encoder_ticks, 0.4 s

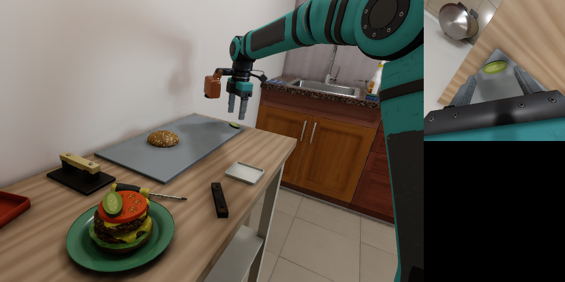R joints 52 22 82 0 76 -94, 560 -643 64, 0 0 -100, -67 74 0, 76. Camera 361 264 331, 27 -88 -39, -94 -33 9
2642,2301,2977,2048,2909,978,76

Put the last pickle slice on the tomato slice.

2640,2305,2991,2047,2892,963,76
